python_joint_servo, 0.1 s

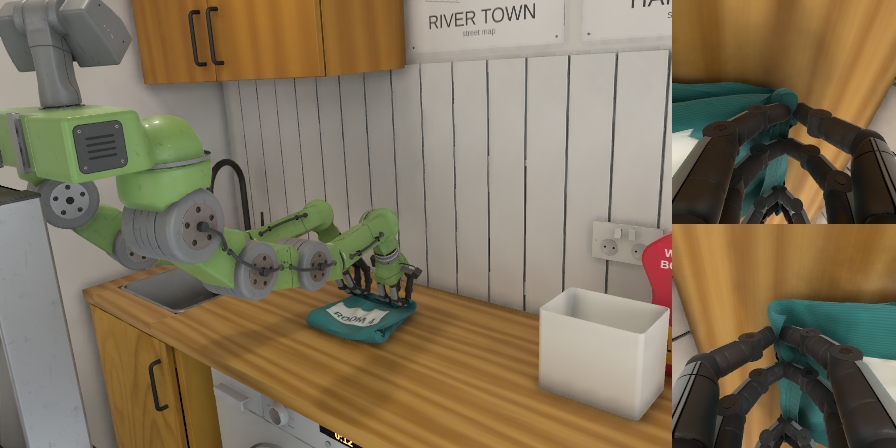R joints -10 48 14 33 160 83 -19, 776 -60 950, 41 13 -90, -91 -5 -42, 0, tips 18 -13 146, 18 4 148, -18 4 147, -18 -5 147. L joints -10 44 16 38 29 -86 -141, 767 66 951, 41 -13 -90, 91 10 40, 0, tips 18 14 145, 18 -2 145, -18 -3 146, -18 6 147. Torso joints 760. Base. Camera -370 -987 1567, 68 68 -27, 69 -72 -8
right.servo_j([-0.175, 0.839, 0.244, 0.581, 2.791, 1.443, -0.324])
right.gripper.move(0.000)
right.move_thumb(0.018, -0.013, 0.146)
right.move_index(0.018, 0.004, 0.148)
right.move_middle(-0.018, 0.004, 0.147)
right.move_ring(-0.018, -0.005, 0.147)
left.servo_j([-0.169, 0.766, 0.287, 0.659, 0.499, -1.501, -2.466])
left.gripper.move(0.000)
left.move_thumb(0.018, 0.014, 0.145)
left.move_index(0.018, -0.002, 0.145)
left.move_middle(-0.018, -0.003, 0.146)
left.move_ring(-0.018, 0.006, 0.147)
torso.move(0.760)
base.move(0.000, 0.000, 0.000)

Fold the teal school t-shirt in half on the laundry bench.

right.servo_j([-0.177, 0.842, 0.233, 0.581, 2.799, 1.417, -0.315])
right.move_thumb(0.018, 0.012, 0.133)
right.move_index(0.018, -0.033, 0.121)
right.move_middle(-0.018, -0.031, 0.122)
right.move_ring(-0.018, 0.030, 0.123)
left.servo_j([-0.167, 0.762, 0.282, 0.665, 0.491, -1.480, -2.476])
left.move_thumb(0.018, -0.008, 0.134)
left.move_index(0.018, 0.029, 0.124)
left.move_middle(-0.018, 0.030, 0.124)
left.move_ring(-0.018, -0.029, 0.123)
